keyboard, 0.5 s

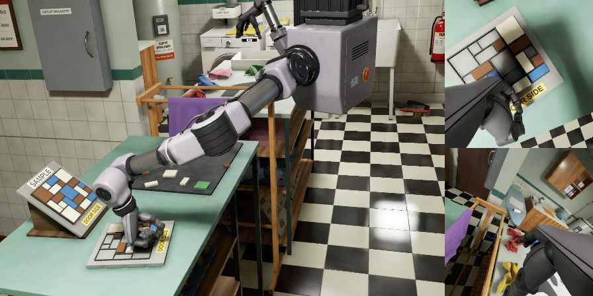R 94 381 2192, 0 100 0, -80 0 60, 96, tips 15 -12 123, 26 105 124, 5 106 125, -16 106 122, -40 102 103. L -220 740 1140, 86 51 7, 51 -86 -8, 0, tips 15 -39 108, 21 -49 109, 5 -43 69, -12 -41 60, -27 -38 55. Base. Camera 783, -3 39 92, 100 7 0

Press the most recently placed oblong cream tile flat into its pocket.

L> a7 f1 s2 k13 q12
